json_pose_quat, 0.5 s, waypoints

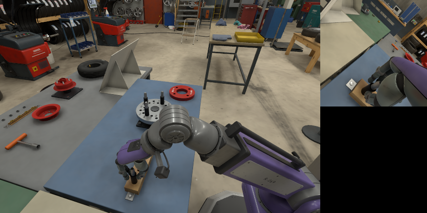R 571 125 60, 0 0 -100, 100 4 0, 15, tips 15 31 122, 24 64 123, 6 59 124, -8 31 78, -18 32 70. Camera 441 361 492, 16 -79 -59, -98 -19 -1
{"arm": {"position": [0.571, 0.125, 0.060], "rotation": [0.001, -0.693, -0.721, -0.001], "gripper": 0.015, "thumb": [0.015, 0.031, 0.122], "index": [0.024, 0.064, 0.123], "middle": [0.006, 0.059, 0.124], "ring": [-0.008, 0.031, 0.078], "little": [-0.018, 0.032, 0.070]}}

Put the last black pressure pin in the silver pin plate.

{"arm": {"position": [0.570, 0.125, 0.060], "gripper": 0.013, "thumb": [0.015, 0.030, 0.122], "index": [0.024, 0.057, 0.122], "middle": [0.006, 0.059, 0.122]}}
